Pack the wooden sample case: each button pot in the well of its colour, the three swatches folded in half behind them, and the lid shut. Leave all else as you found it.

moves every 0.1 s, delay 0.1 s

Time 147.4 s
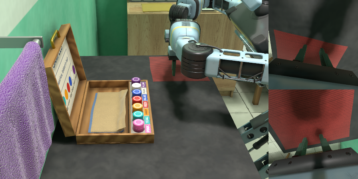C531 R552665597500600500400500497040e601608657 L552665552500600500400500497042e551609474

hold
R500503500 L501503500
R500506500 L502506500
R500506500 L502506500
R500505500 L501505500
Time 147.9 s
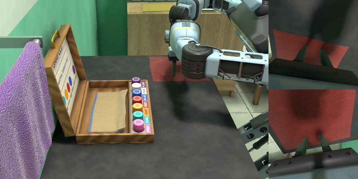C531 R552666597500600500400500497040e601608657 L553666552500600500400500497042e551609474

R500503500 L501503499
hold
R500500500
hold
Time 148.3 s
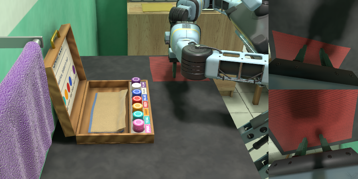C531 R552668597500600500400500497040e601609657 L553668552499600500400499497042e551610473

L500501500
R500501500
R500502500 L500502500
R500502500 L500502500
R500502500 L500502500
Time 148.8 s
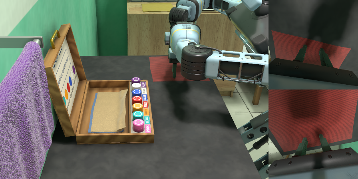C531 R552668597500600500400500497040e601609657 L553668552500600500400500497042e551610473

R500502500 L500502500
R500502500 L500502500500500499497
R500502500500500500503 L500503500
R500502500500500500503
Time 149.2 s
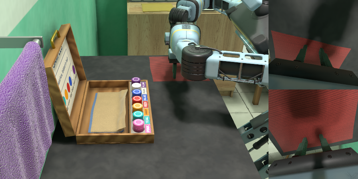C531 R552668597500600500400500497040e601609657 L553668552500600500400500497040e551611473

hold
R501502500500500500497
hold
L501503500500500500503
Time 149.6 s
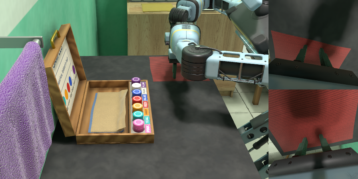C531 R552668597500600500400500497040e601609657 L553668552500600500400500497040e551611473

hold
hold
R499502500500500500490 L500502500499500499490
R499502500500500500490 L500502500499500499490
